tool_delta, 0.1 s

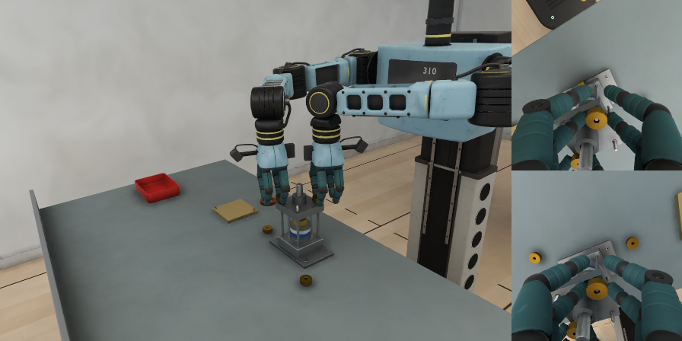R 17 387 804, 0 100 0, -18 0 98, 15, tips 19 -15 130, 19 16 130, -19 18 131, -19 -18 131. L 137 386 791, 0 100 0, 8 0 -100, 12, tips 18 15 130, 19 -13 129, -19 -18 131, -19 18 131. Base. Camera 530, -2 37 93, 100 6 0

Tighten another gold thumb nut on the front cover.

R496511500500500572486t500505498i500492497m500488495r500512495 L497510500500500568489t500496499i500507498m500512496r500487496 B500500500
